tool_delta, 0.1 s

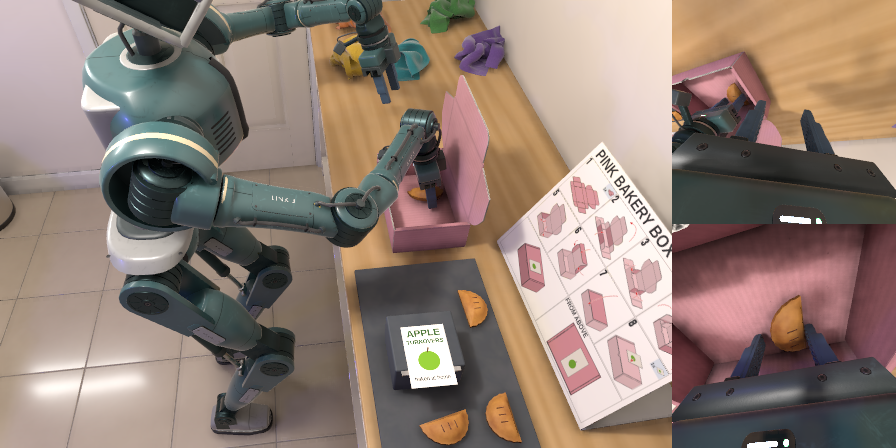R 194 890 890, 20 98 2, -10 0 99, 56. L 108 737 1081, 30 94 -14, 42 0 91, 50. Base. Camera 917, -2 74 67, 100 3 0

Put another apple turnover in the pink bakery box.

R496500476 B500500500
